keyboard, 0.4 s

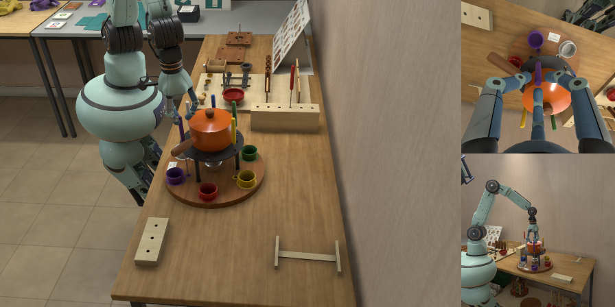R -165 632 984, 3 100 0, 35 -1 94, 26, tips 0 -21 146, 18 10 147, -18 10 146. Base. Camera 882, -2 62 79, 100 3 0

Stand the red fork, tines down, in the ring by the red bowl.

> d28 r29 w22 e9 x1
